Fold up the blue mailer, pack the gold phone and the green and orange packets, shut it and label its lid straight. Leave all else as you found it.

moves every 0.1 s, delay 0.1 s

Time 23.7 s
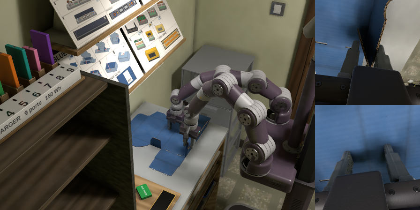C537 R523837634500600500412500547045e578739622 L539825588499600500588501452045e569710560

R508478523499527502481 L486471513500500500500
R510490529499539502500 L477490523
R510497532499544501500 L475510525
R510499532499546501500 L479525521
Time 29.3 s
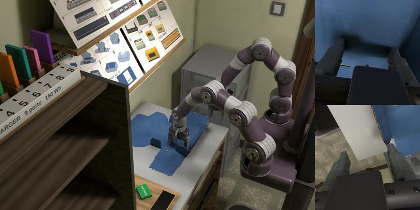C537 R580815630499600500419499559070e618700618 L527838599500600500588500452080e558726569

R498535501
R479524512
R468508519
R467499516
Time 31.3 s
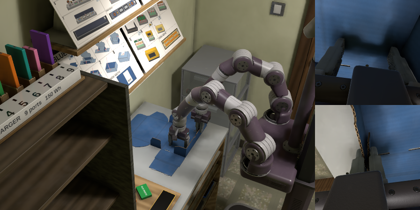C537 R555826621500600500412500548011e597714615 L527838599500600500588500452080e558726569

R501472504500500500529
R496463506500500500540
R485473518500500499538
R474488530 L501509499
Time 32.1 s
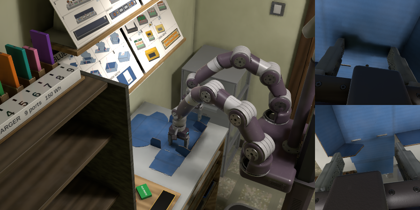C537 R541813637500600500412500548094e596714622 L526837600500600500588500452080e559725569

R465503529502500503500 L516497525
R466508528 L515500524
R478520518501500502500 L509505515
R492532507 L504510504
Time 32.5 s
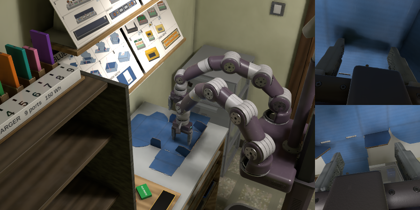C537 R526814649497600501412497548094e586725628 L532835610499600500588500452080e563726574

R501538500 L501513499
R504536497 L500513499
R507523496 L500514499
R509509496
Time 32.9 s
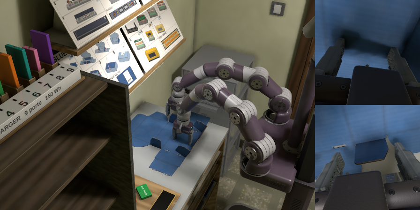C537 R524829650496600502412495548094e582734630 L532838611500600500588500452080e562729576

R508497496
R508491496
R510488494
R513487493
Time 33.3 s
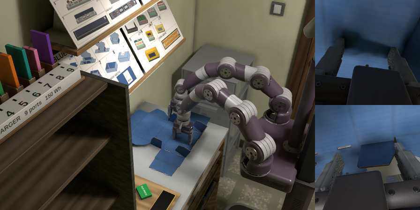C537 R527829649494600503412494548094e584731629 L532838611500600500588500452080e562729576

R517487491499500498500
R519487490498500496500
R521489488497500494500
R521492488496500493500
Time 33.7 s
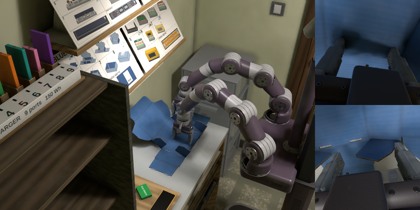C537 R533822646495600502412495548094e588724627 L532838611500600500588500452080e562729576

R521495489496500491500
R519498490495499491500
R517501491496499493500
R515503492497500495500
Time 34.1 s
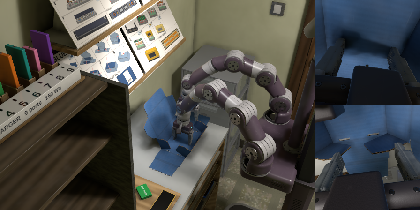C537 R541819641504600497412505548094e591720626 L532838611500600500588500452080e562729576

hold
R505505498
R502505499500500498500
hold
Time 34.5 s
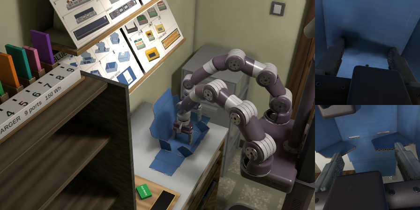C537 R544819639508600495413509548094e592719626 L532838611500600500588500452080e562729576

hold
R501504499499500498500
R501504498498500496500
R500502499497499495500
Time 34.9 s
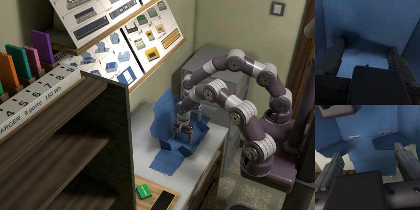C537 R545819639509599495413510548094e591719626 L532838611500600500588500452080e562729576

R499502499497499495500
R502504498497500495500
hold
hold
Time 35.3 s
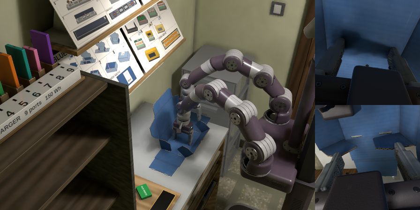C537 R544818639514599492413516547094e589720627 L532838611500600500588500452080e562729576

hold
R507507497499499497500
R511509494
R509510495499500498500
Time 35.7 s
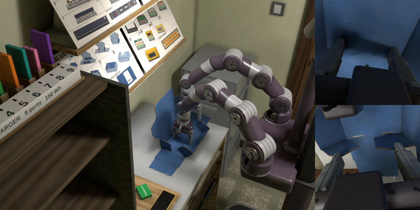C537 R545818638514599492413516547094e589719627 L532838611500600500588500452080e562729576

R504510498500500500489
R499510501
R497511501500499500488
R495512502501500502500
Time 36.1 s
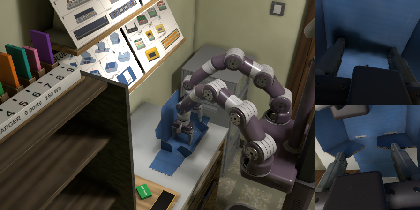C537 R547819637513599493413514547082e590718626 L532838611500600500588500452080e562729576

R494512503502500503488
R494514503503500505500
R494513502504500507492
R494515502505500509500
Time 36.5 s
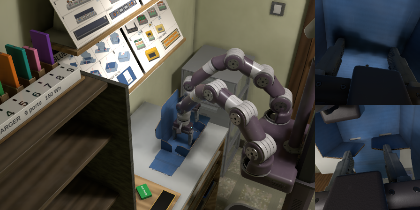C537 R545820638506600497412507547055e590717626 L532838611500600500588500452080e562729576

R494515502506499510500
R496516501505499508500
R497516500503500505500
hold
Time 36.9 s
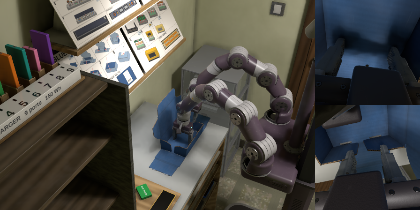C537 R542821639491599505412490547046e593714623 L532838611500600500588500452080e562729576

hold
hold
R503516500497500495493
R504517499496500492488 L500510499
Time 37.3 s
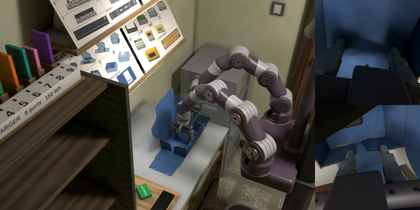C537 R541821639486599507413484547046e594713623 L532838611500600500588500452080e562729576

R504517499495500490500 L500494498
R503515500495500490500 L499473496
R502515500497500493500 L493455493
R501515501 L489453485500500500492
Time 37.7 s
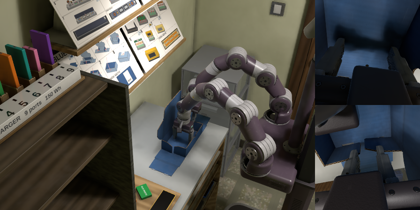C537 R543822638495600502412495547032e592715624 L533833610500600500588500452080e563725574

L481463473
L474475462
L472493459
L475507462
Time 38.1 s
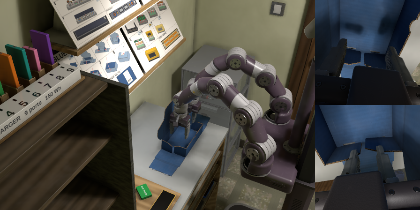C537 R543822638496600501412496547032e592716624 L526817599500600501588501452072e564714563

L484515476
L493517490499499500492
L498515499
R501512501 L500511503499500501490
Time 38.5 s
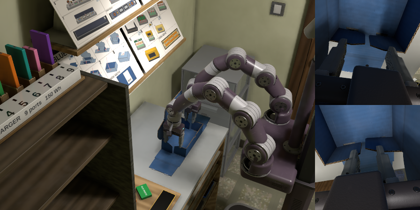C537 R543822638496600501412496547032e592716624 L519821588500600500588500452071e559715559

R502499501 L501512504
R506484502498503497467 L502513503500500500500
R522480510495518499500 L503512502
R537487521492535500500
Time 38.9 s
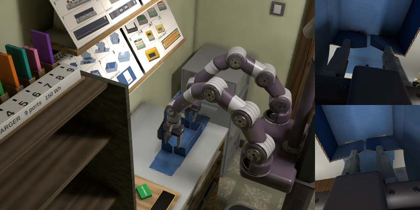C537 R544819638498600500413498549017e593714624 L519823589499600500588501452060e559716559

R538498529489543500500
R530505533488545499500
R519512535487545497500
R511517536485544497500 L503512501
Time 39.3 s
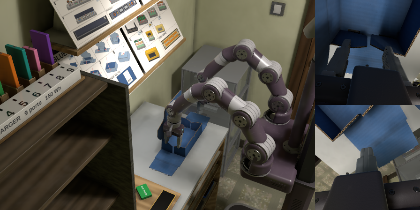C537 R558817649494599488455508589000e603709634 L519823589499600500588501452060e559716559

R507520538485543497500
R506521538486542497500
R504524532488537498500
R503528525491529499500
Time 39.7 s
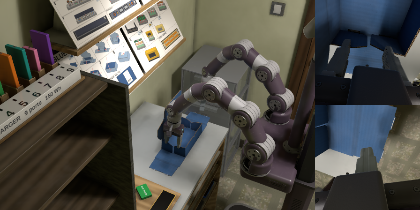C537 R562825666485595472518531593000e604718650 L519823589499600500588501452060e559716559

R502535514495517500500
R500537505
R499524500
R500508499501499500500
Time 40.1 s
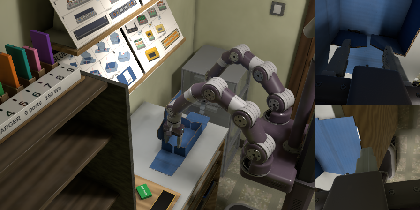C537 R563837672477592468544539581000e604731660 L519823589499600499588501452060e559716559

hold
hold
R498500497 L503513501
R497498494
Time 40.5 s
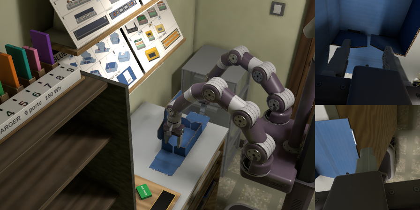C537 R563841672477592469544538581000e603732660 L519823589499600499588501452060e559716560

R498493495 L503514501
R499487497499500501500
R498483496
R497480494498500501500
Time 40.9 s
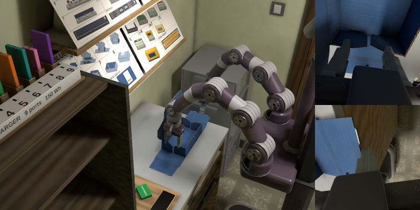C537 R563838671477592469543539581000e604729659 L519823589499600499588501452060e559716560

R496479491497500502500
R494479489497500502500
R493480487498500501500
R492480485498500501500
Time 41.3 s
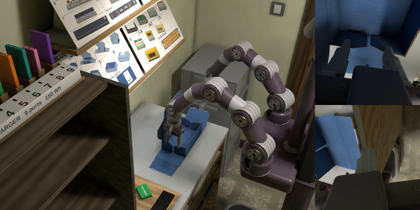C537 R561829668474591467543542580000e606723656 L519823589499600499588501452060e559716560

R492482484
R491483484
R489483482503499496500
R487483479507498492500
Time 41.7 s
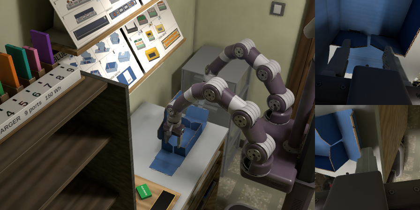C537 R558820662473590465543543580000e606717650 L519823589499600499588501452060e559716560

R486485476505498493500
R485487475501499495500
R485491474501499496500
R484494473504499497500
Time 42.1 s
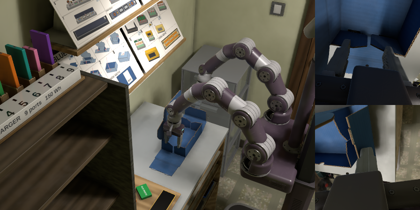C537 R553813652483594471545533583000e603711640 L519823589499600500588501452060e559716560

R484497474506500497500
R485501475507500496500
R487505478507500496500
R490508483506500497525
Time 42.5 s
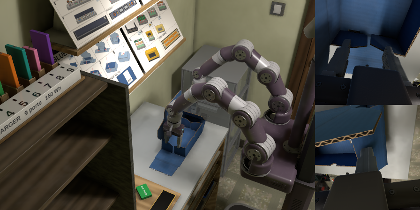C537 R547812640489597479546523586000e600710631 L519823589499600500588501452060e559716560

R496507495502500501500
R502506506499501504538
R506505512498501506500
R506506513497501507526
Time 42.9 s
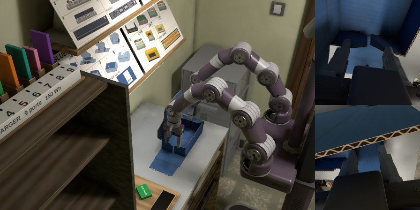C537 R545815637488598484547520586051e598710628 L519823589499600500588501452060e559716560

R506508511494501508500
R504509509490501509500
R501510503487500509500
R497508497486500509489
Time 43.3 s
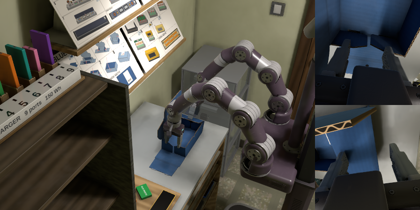C537 R547817641476594475545533583077e601711634 L519823589499600500588501452060e559716560

R495504492490500506500
R494502490494500503490
R493502490
R494505491500500500486
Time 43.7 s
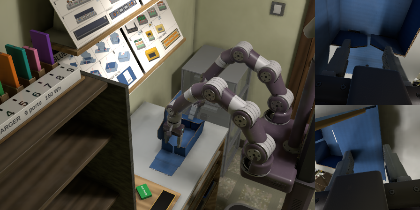C537 R546819639467586461541550577055e601715639 L519823589499600500588501452060e559716560

R495510493504500498500
R497515495508500495492
R500517497517499489500
R500523498525499483500 L503512500
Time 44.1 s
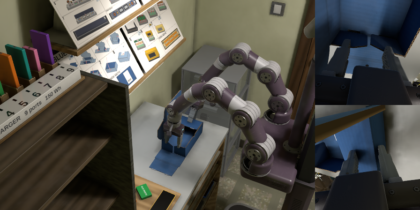C537 R544821636470589466542544579038e599715636 L519823589499600500588501452060e559716560

R500531498526500484500 L504499499
R497502502499500501500 L498502502500500500500
R499501502500500500500
R499502502
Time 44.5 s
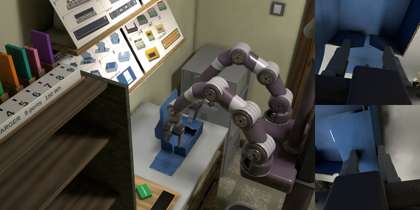C537 R544821636477594475544533583036e598713632 L519822590498600500588501452060e559716559

R500502500502500499503
hold
L500504499
hold
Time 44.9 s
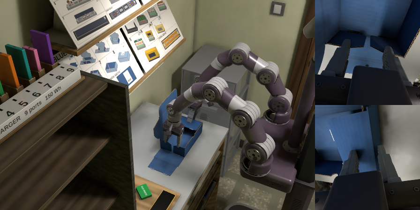C537 R544821636478595476545532584037e597714632 L518822590498600500588502452060e559716559

L500505499
L501508498500501500500
L501511498500501500504
L502513497499501497500
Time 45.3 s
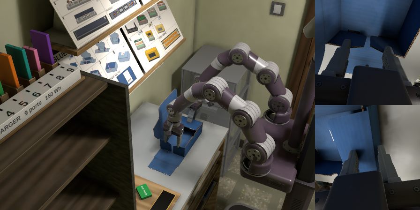C537 R544821636478595476545531584037e597713632 L518822590497600501587503451060e559716559

R500501499 L504515497498500495500
L504516496497500494500
L504516496497500494500
L503516497
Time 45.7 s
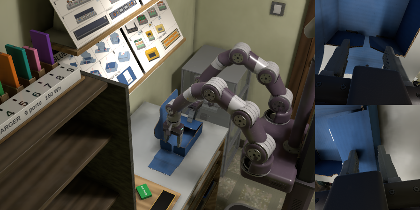C537 R544821636478595476545531584037e597713632 L519822590501600499587499451062e558716560

hold
hold
R498507498495501504504 L502515498
R498512497492503507497 L502514498
R499515498504502498500 L502513498
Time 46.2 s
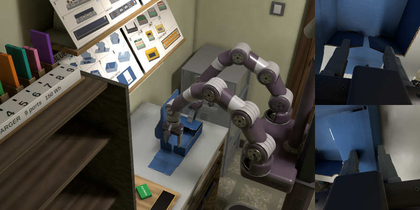C537 R544822636475593474544535583038e597714633 L519822589502600499587498451062e558717560

R500515500519500487500 L502512498
R499517500524500485500 L503500497
R497517501523500488493 L504485495499499498460
R499511502516500492500 L502481484499489499460
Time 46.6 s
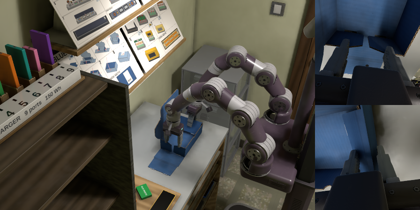C537 R544828636486599491549514586034e592716627 L519822589503600498587497451064e558716560

R503504504509500497493 L500489470500475501460
R504501505505500499500 L499498462501467502460
R504502505504500499490 L498500462500466503500
R503502504503500499490 L498500474499478502460
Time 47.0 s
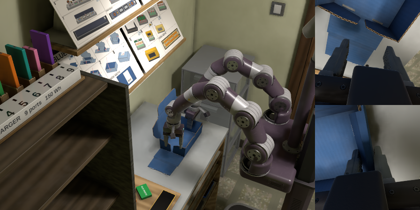C537 R544831637493600506549498587025e589718623 L519817578502600500598498481062e561711552

R502503503504500498490 L500500490499491500469
R502506503503500498490
R502510502503499498491
R502514502
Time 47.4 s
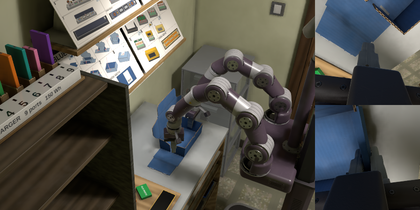C537 R544831638493600506549498587015e589718623 L519817572501600499600499501000e561709549

R502518502
R502519501502500498494
R502518501502500498500
L498500501500500500500
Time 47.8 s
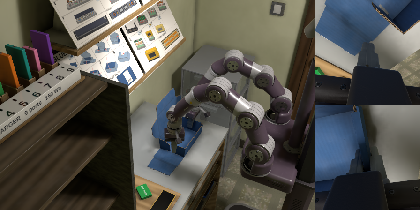C537 R544831638492599507549498587014e589719623 L519817571501600499600499501000e561709549

hold
hold
hold
hold
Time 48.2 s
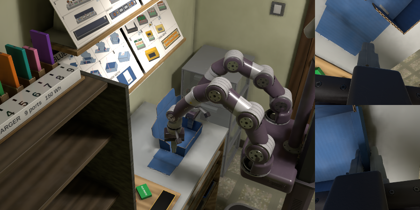C537 R544832638492599507549497587014e589719623 L519817571501600499600499501000e561709549

L498501502
hold
hold
hold
L496499515500514500540
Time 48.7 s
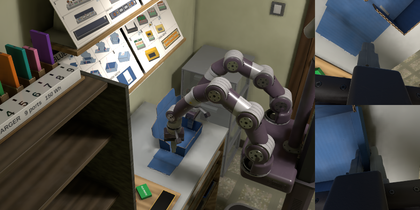C537 R544832638492599508549497587014e589719623 L519817572501600499600499501000e560710549

L493498530500529500540
L492499536500534500540
L493501534501532501530
L498506525501520502500
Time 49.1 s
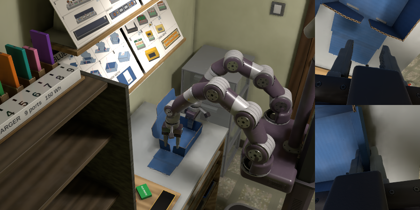C537 R544832638492599508549497587014e589719623 L517817582501600499595499467049e559712554

L503512516
L503515508501500501500
L502515502501500500495
L501512501
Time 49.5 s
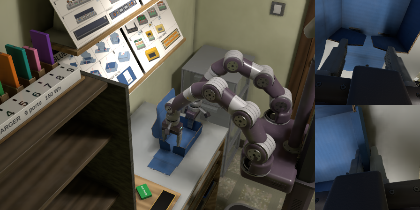C537 R544832638492599508549497587014e588719623 L517821589499600500587501452069e559716559

L502513500500500499491
L502514500
L502514500499499498500
hold
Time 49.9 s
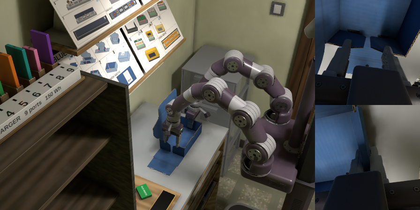C537 R544832638492599508549497587013e588719623 L517822590499600500587501451058e558717560

L502514500
hold
hold
L502515499499500496497
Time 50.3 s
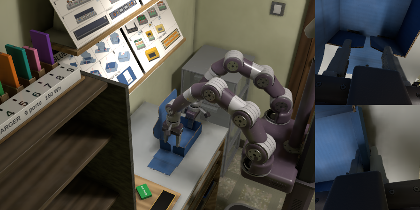C537 R544832638492599508549497587013e588719623 L518822590499600500587501452058e558717560

L503515498498500495500
R502517500 L502515498498500495500
R502518500
R502518500 L501514499499500497503
